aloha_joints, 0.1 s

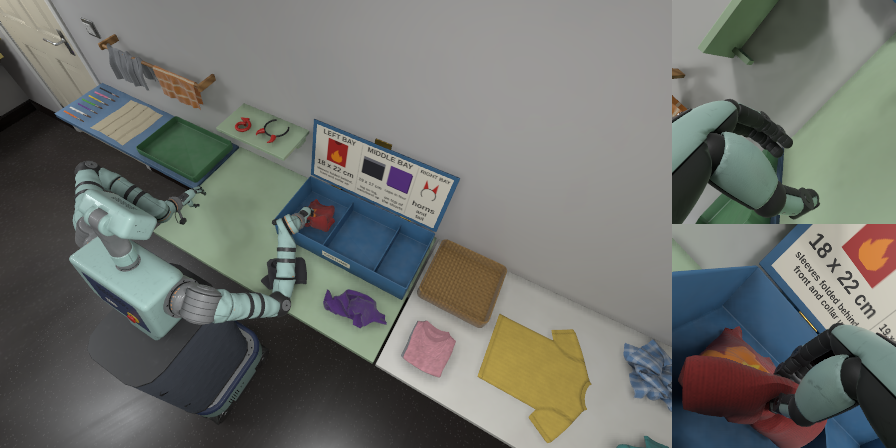R joints 38 31 -12 100 40 -83 51, 625 -243 100, 29 0 -96, 96 0 29, 3, tips 6 32 103, 17 46 104, 4 50 105. L joints 72 76 -94 139 144 92 -97, 471 219 103, 51 0 -86, -86 0 -51, 43, tips 13 -11 104, 18 -67 105, 4 -68 105. Torso joints 223. Base. Camera -82 -791 1385, 48 28 -83, 51 -86 1
[1.253, 1.321, -1.649, 2.426, 2.507, 1.600, -1.690, 0.54, 0.013, -0.011, 0.104, 0.018, -0.067, 0.105, 0.004, -0.068, 0.105, 0.664, 0.542, -0.201, 1.741, 0.692, -1.455, 0.886, 0.04, 0.006, 0.032, 0.103, 0.017, 0.046, 0.104, 0.004, 0.050, 0.105, 0.223, 0.000, 0.000, 0.000]

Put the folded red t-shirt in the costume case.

[1.253, 1.321, -1.649, 2.426, 2.507, 1.600, -1.690, 0.54, 0.013, -0.011, 0.104, 0.018, -0.067, 0.105, 0.004, -0.067, 0.105, 0.671, 0.536, -0.196, 1.726, 0.769, -1.548, 0.901, 0.00, 0.016, 0.061, 0.089, 0.017, 0.029, 0.096, 0.004, 0.039, 0.100, 0.223, 0.000, 0.000, 0.000]
